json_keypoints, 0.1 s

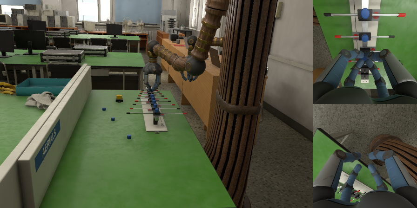R 123 -481 163, 0 0 -100, -13 99 0, 39, tips 0 -29 179, 29 0 179, 0 29 179, -29 0 179. L 401 -212 142, 1 0 -100, 60 80 1, 12, tips 0 15 177, 16 0 176, 0 -17 177, -15 0 176. Base. Camera 339 1572 624, 1 -95 -31, -100 -3 4
{"right": {"points": [123.4, -480.6, 283.3, 127.0, -510.0, 163.4, 119.5, -451.8, 163.3], "thumb": [0.0, -29.5, 178.9], "index": [29.1, 0.0, 178.6], "middle": [0.1, 28.8, 178.9], "ring": [-29.3, 0.0, 179.0]}, "left": {"points": [400.5, -212.3, 261.7, 410.9, -199.2, 141.8, 391.7, -224.6, 141.6], "thumb": [0.0, 14.7, 176.5], "index": [16.1, 0.2, 176.4], "middle": [-0.2, -16.7, 176.5], "ring": [-15.5, -0.4, 176.2]}, "base": [0.0, 0.0, 0.000]}

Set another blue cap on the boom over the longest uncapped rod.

{"right": {"points": [123.4, -480.5, 283.4, 127.0, -510.1, 163.4, 119.4, -451.6, 163.3], "thumb": [0.0, -29.8, 178.8], "index": [29.5, 0.0, 178.7], "middle": [0.1, 29.1, 179.0], "ring": [-29.3, 0.0, 179.2]}, "left": {"points": [400.7, -211.3, 259.1, 407.6, -203.5, 139.1, 395.5, -219.4, 139.1], "thumb": [0.0, -12.2, 157.5], "index": [-21.9, -0.8, 147.4], "middle": [0.8, 22.3, 146.5], "ring": [21.5, 0.6, 147.2]}, "base": [0.1, 0.0, 0.000]}
